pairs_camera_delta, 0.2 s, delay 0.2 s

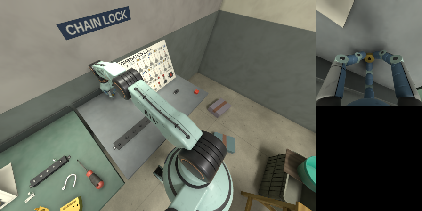R -369 -86 868, -2 56 83, -62 65 -45, 20, tips 0 -17 146, 15 10 146, -16 9 146. Base. Camera 672, 0 -58 -82

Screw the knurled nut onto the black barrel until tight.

position x=+0 y=-4 z=-6 rotation rx=+0.1 ry=+0.0 rz=+0.0 grip=-15 thumb thumb_x=+0 thumb_y=+12 thumb_z=-6 index index_x=-13 index_y=-9 index_z=-7 middle middle_x=+13 middle_y=-7 middle_z=-7
